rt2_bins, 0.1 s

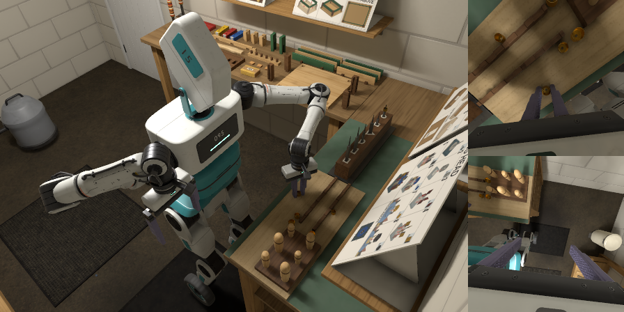R 290 -325 346, 0 0 -100, 1 -100 0, 128. L 362 182 22, 0 0 -100, -50 -87 0, 23. Base. Camera 855 -605 1182, -52 48 -71, 75 65 -10

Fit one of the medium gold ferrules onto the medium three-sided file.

0 128 128 128 128 128 128 0 128 128 128 128 128 128 255 128 128 128
